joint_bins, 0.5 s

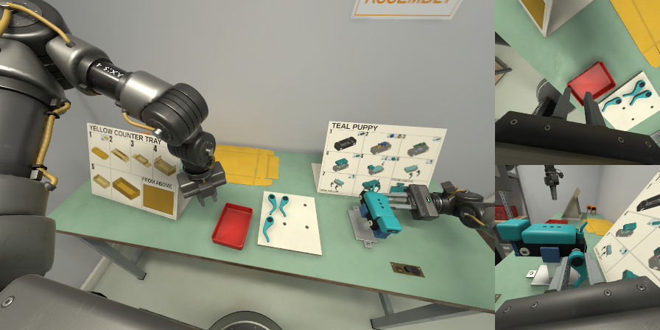R joints 70 47 -104 42 1 92 -135, 592 -371 100, -3 98 -18, 96 8 27, 28. L joints 121 28 -114 136 -67 9 53, 402 200 183, 6 2 -100, 63 -78 2, 25. Torso joints 705. Base. Camera 131 18 607, 71 17 -68, 23 -97 0

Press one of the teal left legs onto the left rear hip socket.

132 133 123 152 131 108 129 44 128 130 128 129 128 127 127 59 128 128 128 128
